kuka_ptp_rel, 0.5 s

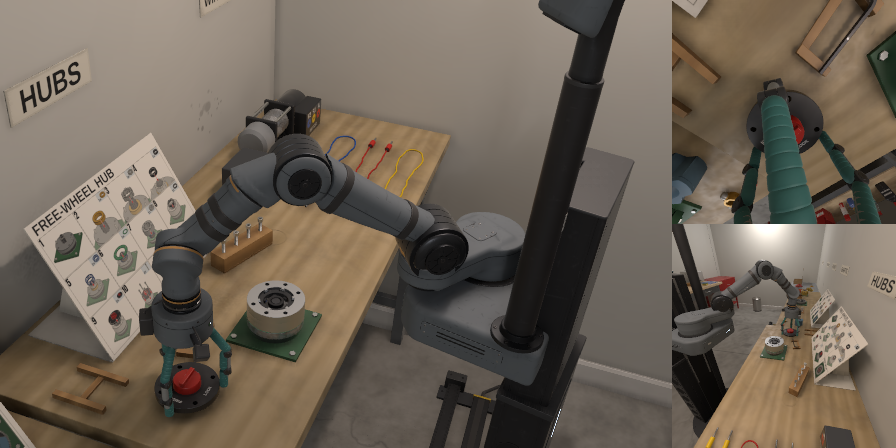R joints -66 23 49 86 -14 52 19, 439 438 19, 0 0 -100, 19 -98 0, 114. Torso joints 779. Base. Camera -206 1168 1013, 38 -75 -55, -87 -49 7

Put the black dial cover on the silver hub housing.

PTP_REL {A1 2.04, A2 1.74, A3 -14.57, A4 10.14, A5 -1.66, A6 5.61, A7 -5.41}
GRIP(104.4)
